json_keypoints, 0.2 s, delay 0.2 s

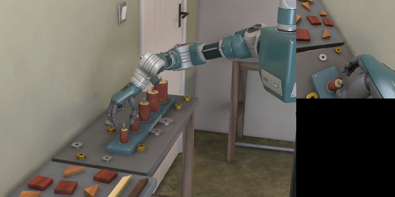R 577 -138 97, 1 1 -100, 100 3 1, 40, tips 15 18 125, 24 73 126, 6 73 125, -10 42 59, -22 41 52. Base. Camera 896 1414 752, -24 -91 -34, -97 25 0
{"arm": {"points": [575.0, -138.9, 217.1, 546.5, -138.6, 96.7, 606.6, -137.0, 97.5], "thumb": [14.5, 17.8, 124.6], "index": [24.3, 72.9, 125.8], "middle": [6.1, 73.0, 125.1], "ring": [-9.8, 42.5, 58.5], "little": [-22.0, 40.7, 52.4]}, "base": [0.0, 0.0, 0.000]}

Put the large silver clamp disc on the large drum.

{"arm": {"points": [574.7, -138.4, 234.2, 546.6, -138.1, 113.8, 606.0, -136.4, 114.6], "thumb": [15.0, 20.1, 124.6], "index": [24.3, 74.1, 125.8], "middle": [6.1, 73.9, 125.1], "ring": [-9.7, 40.2, 65.9], "little": [-21.0, 39.7, 58.4]}, "base": [0.1, 0.1, 0.000]}
